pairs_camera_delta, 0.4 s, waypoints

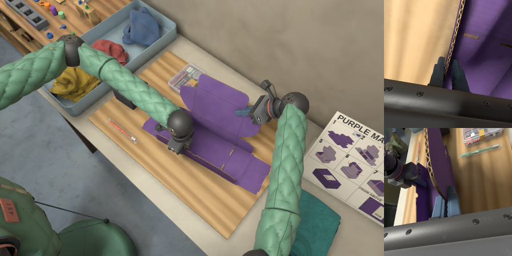R 172 -59 1049, -72 5 70, 53 -62 58, 2. L -39 85 1153, 1 48 87, 54 -74 40, 15. Base. Camera 1108, -1 -48 -88

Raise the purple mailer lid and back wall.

R: position x=-3 y=+4 z=+5 rotation rx=-0.6 ry=+0.0 rz=-0.3 grip=-2 | L: position x=-6 y=-5 z=-3 grip=+7 | base forward=+0 left=+0 turn_left=+0.0
